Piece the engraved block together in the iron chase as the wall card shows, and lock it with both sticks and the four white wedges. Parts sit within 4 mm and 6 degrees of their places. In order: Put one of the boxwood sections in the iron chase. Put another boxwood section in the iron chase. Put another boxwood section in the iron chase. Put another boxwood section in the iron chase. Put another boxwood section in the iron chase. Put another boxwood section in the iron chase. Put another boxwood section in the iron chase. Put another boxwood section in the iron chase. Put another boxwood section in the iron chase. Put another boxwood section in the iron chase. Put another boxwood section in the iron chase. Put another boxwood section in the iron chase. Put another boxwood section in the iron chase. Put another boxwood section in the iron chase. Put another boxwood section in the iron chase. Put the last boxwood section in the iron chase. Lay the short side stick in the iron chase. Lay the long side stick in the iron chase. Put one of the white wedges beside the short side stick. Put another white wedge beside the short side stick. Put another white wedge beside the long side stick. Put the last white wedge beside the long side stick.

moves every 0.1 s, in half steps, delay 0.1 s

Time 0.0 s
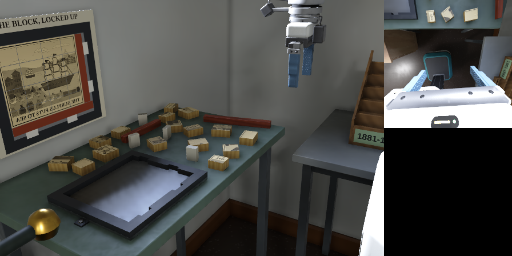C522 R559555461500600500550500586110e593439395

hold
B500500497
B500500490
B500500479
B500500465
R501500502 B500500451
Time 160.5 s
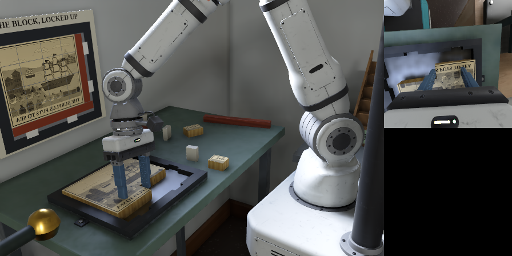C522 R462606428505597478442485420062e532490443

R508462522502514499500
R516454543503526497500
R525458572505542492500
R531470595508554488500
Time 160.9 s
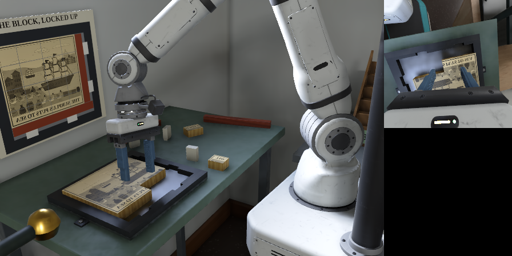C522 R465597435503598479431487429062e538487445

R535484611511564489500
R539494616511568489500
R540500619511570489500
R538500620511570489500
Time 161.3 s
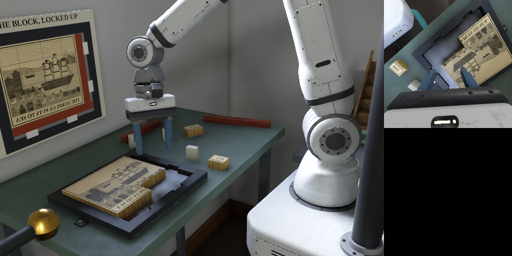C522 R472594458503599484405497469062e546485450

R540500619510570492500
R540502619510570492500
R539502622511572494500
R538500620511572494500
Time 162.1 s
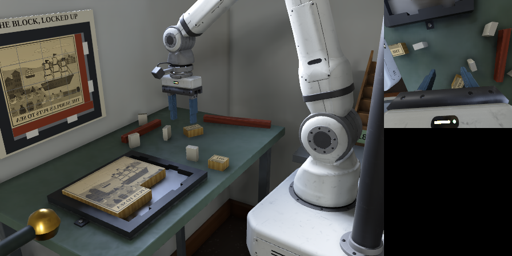C522 R490595510500600495426503567062e551485462

R528520588508552499500
R519518563506538500500
R511514536504522499500
R504510518502508499500
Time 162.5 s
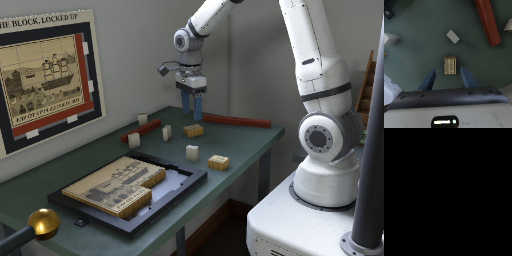C522 R495599526500600499453500588062e549487470

R501508504
hold
R500502500
hold
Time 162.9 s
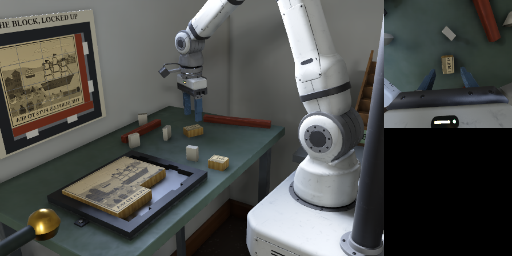C522 R496600528500600500455500589062e548488472

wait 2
R500512500500502500488
R500526500
R500534500
R500534500
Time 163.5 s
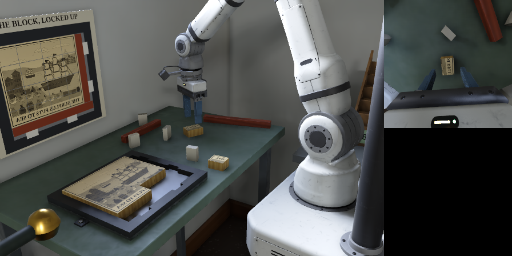C522 R495603528500600500456500590057e547488473

R500530500
R500524500
hold
R500504500
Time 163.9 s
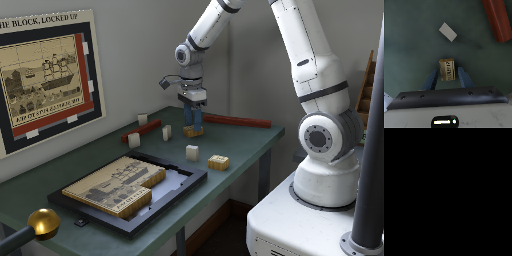C522 R495609528500600500456500590050e545490476

hold
hold
R500500500500500500476
hold
hold
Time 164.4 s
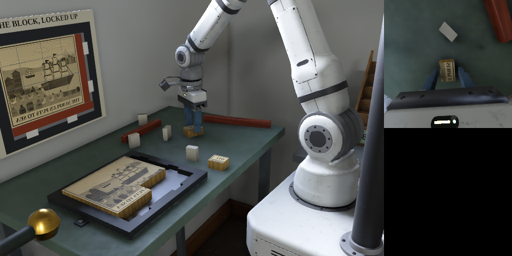C522 R495610528500600500456500590050e544490476

hold
hold
hold
R502496499
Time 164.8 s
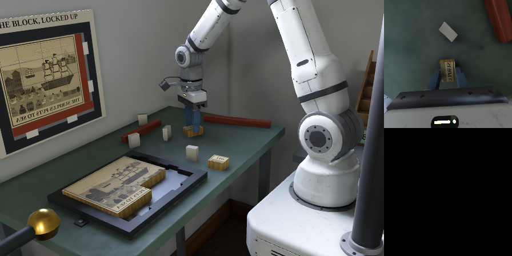C522 R495610528500600500456500590035e544490476

R502480499
R499460498
R498438494500504500500
R498426488500510500500
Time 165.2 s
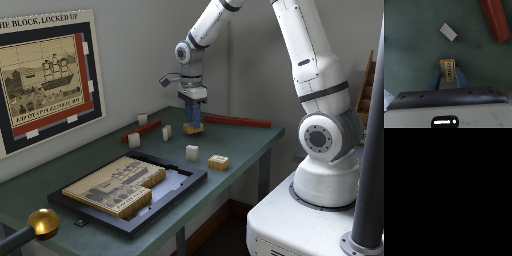C522 R496606527500600500456500590035e546489474

R494432468500526500500
R487450449500542500500
R482474430500558500500
R482492417500570500500
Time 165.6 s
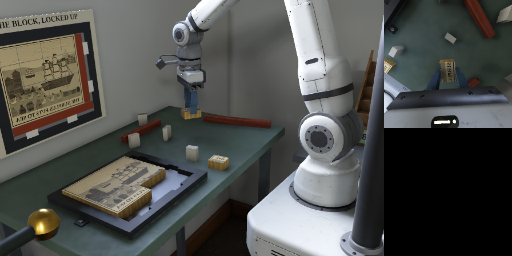C522 R494592521500600500473500596035e552485466

R482500411500576500500
R479500410498576501500
R479500410498578501500
R479500410498578501500
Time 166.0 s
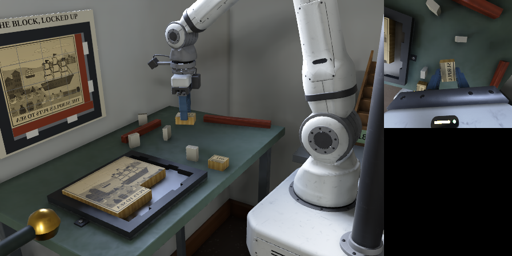C522 R490591503500600501526499596035e556483458

R479500410498578501500
R479500410498578501500
R479500410500578500500
R479500410500578500500
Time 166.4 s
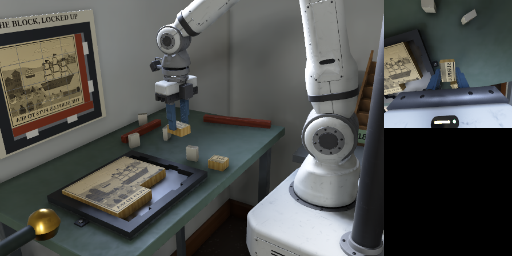C522 R485591483500600500575500566035e558482452

R479500410498578501500
R479500410498578501500
R478502408498578501500
R478506408500576500500
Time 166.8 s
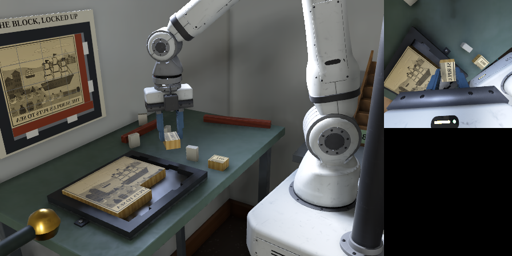C522 R481591463500600500599500515035e558482448

R480516411500574500500
R481526420498570501500
R483532436499558503500
R487532454498542501500
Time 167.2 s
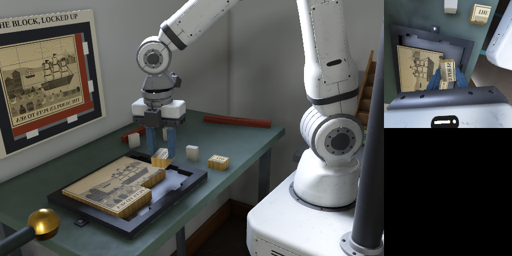C522 R476594444500600500592500461035e553483445

R492526473498524501500
R498518488500510500500
R501510497
R500504500
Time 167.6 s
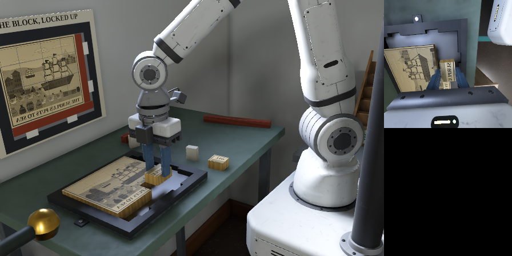C522 R474600438500600500582500443035e548484443

hold
R500500500
hold
hold
R499510498
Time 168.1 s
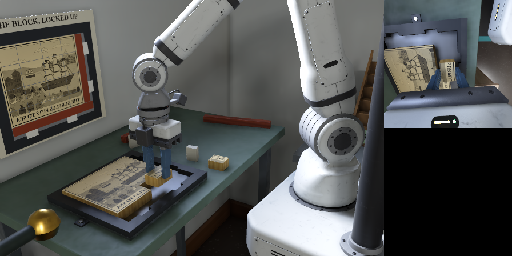C522 R474601438500600500582500443035e548484443

R497522499
R497528499
R499526498
R499520496
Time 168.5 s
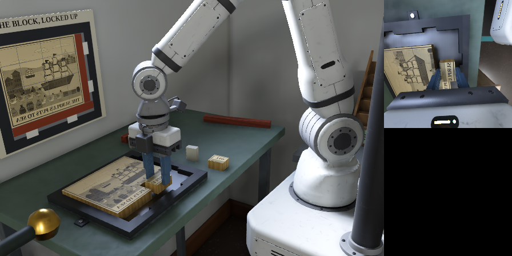C522 R474605437500600500582500443035e545485443

R497514497
R497508497
R499504496
R499502498
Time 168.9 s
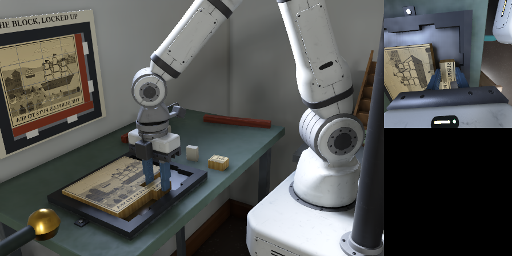C522 R474608437500600500582500443035e542486443

R499502498498500501500
hold
R499502498500500500500
hold
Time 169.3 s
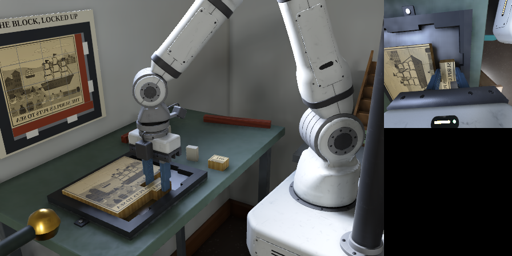C522 R474608437500600500582500443035e542486443

hold
R500500500
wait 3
R500500500500500500510
R500500500500500500505
hold
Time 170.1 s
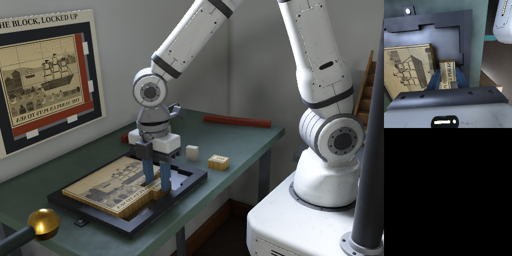C522 R474608437500600500582500443035e542486443

hold
hold
R500498500507500508500
R498494501514500520500
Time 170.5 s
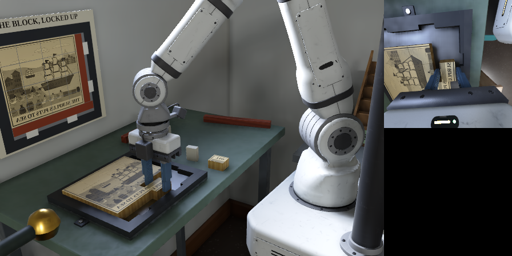C522 R474608437499600500582501443040e542486443

R498492501516500526500
R496494501515500522500
R489496506509500514500
R486498509505500507500
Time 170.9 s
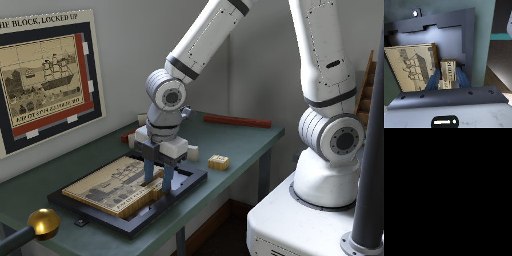C522 R473607437483598511580520444040e548484441

R485500512
R488500509
R491500505
R494500502
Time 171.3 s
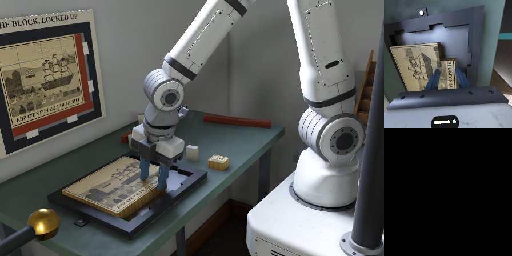C522 R470607439481597512580522444040e548485441

hold
hold
R500498500500500500509
R501494497
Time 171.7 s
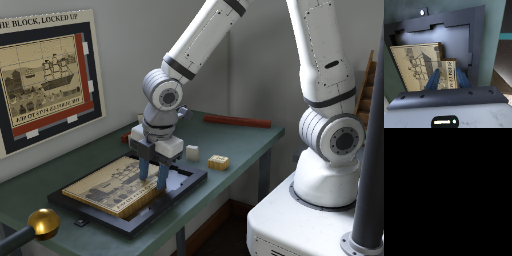C522 R470607439482598512580522444041e547485441

R504486499
R505480502500496500500
R512470510501486497500
R522464518502474495500
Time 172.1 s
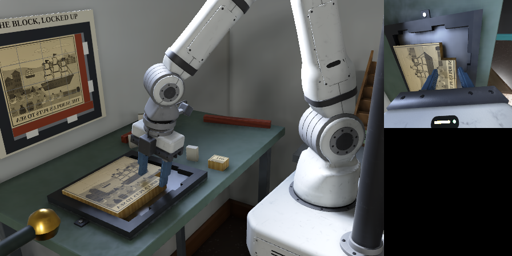C522 R471604439482598512581522446050e550484442

R539468530505456490500
R551476541505440485500
R558486547505432485500
R561496550505426485500
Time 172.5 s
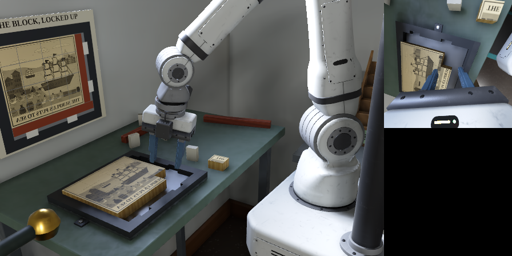C522 R480597446486599509596516479050e560482444

R562500552503424484500
R562500552503424484500
R564500551501424487500
R564502551500424487500
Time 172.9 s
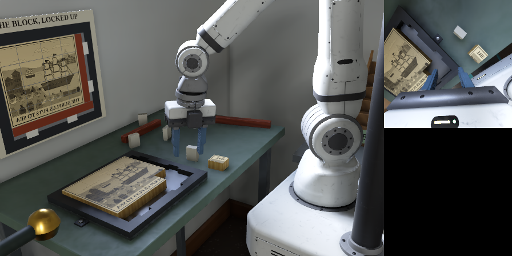C522 R493597457492600505594506534050e570481446

R561504550498426490500
R555506546498430490500
R546508536499444492500
R531508527498460494500
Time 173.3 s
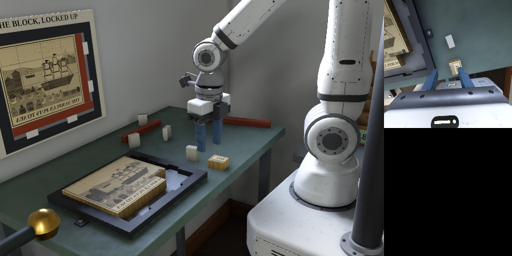C522 R506598468498600501565501576050e576481445

R518506515499476496500
R509504507501488497500
R501504504
R500504500
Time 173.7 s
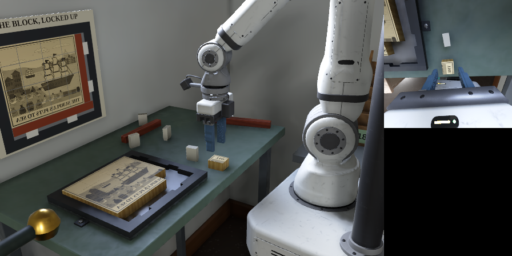C522 R509600471500600500552500586050e577481444

hold
R500500500
hold
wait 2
R499512498
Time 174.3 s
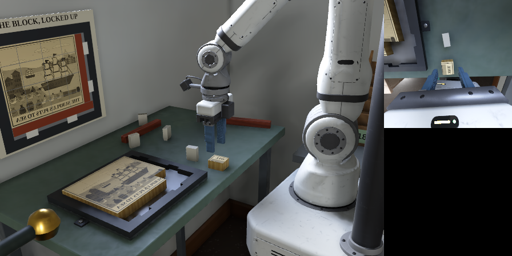C522 R509600471500600500552500585050e576481445

R499526498500502500500
R498534501
R498534501
R500530500
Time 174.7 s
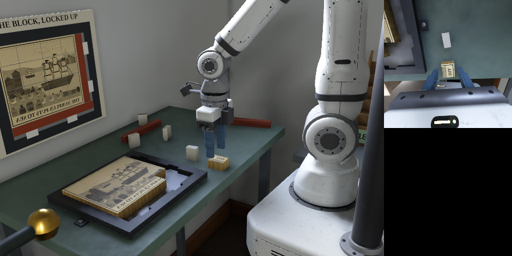C522 R509605470500600500553500585050e572481446

R502522499
R502512499
hold
hold
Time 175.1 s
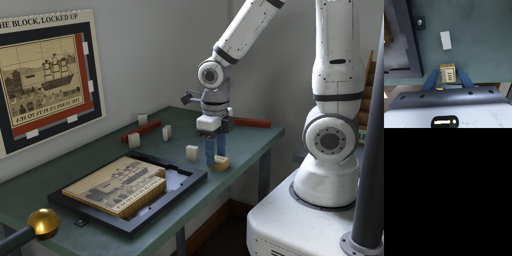C522 R509610470500600500553500585050e567481448

hold
R500500500500500500476
hold
hold
hold
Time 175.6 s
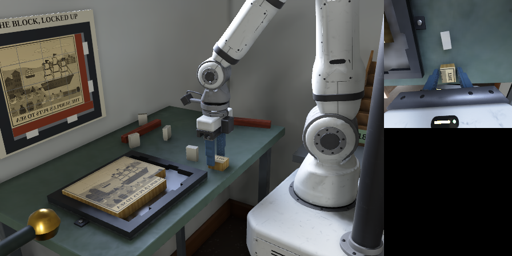C522 R509610470500600500553500585041e567481448

hold
hold
R500490500
R500476500
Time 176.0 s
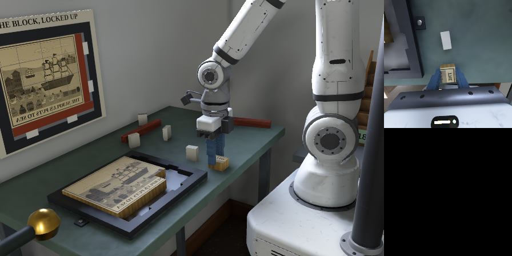C522 R509610470500600500553500585035e567481448

R497458499500502500500
R495442498500508500500
R488438492500520500500
R478450482500536500500
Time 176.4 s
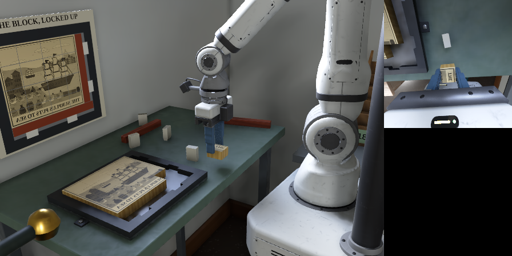C522 R508600470500600500557500582035e575481445

R469468473500554500500
R460486468500570500500
R455498466498580501500
R450502463498584501500
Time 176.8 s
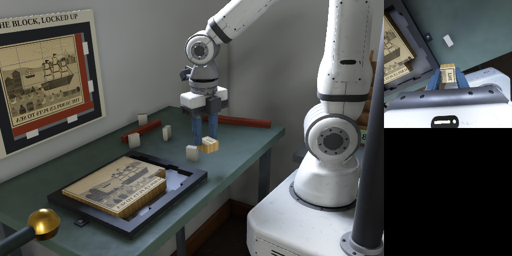C522 R501594464500600501586499551035e576481445

R452502462500584500500
R451502461500584500500
R452506462501584502500
R454514464501582502500
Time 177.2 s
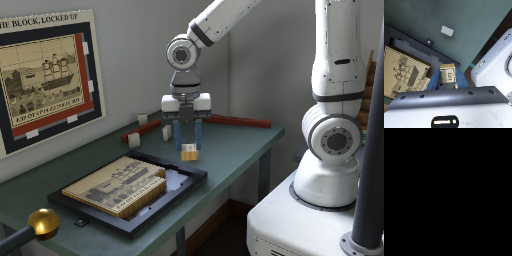C522 R491594456501600500600499491035e567481446

R461520470499570503500
R470522477498554501500
R481518484500536500500
R491514493500518500500
